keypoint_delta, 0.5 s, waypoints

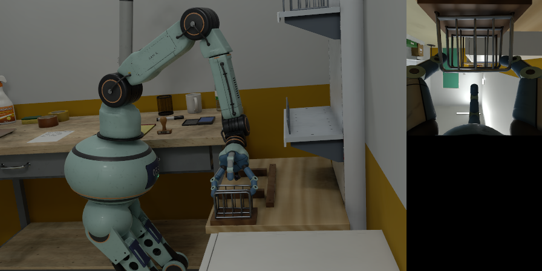R 41 474 1364, -14 49 -86, 82 -43 -38, 92, tips 0 -63 146, 49 32 146, -34 20 146. Base. Camera 1337, -2 23 97, 100 9 0

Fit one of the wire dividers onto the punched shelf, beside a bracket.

R501462503512494495487506506t500513501i487483500m501500500 B500500500
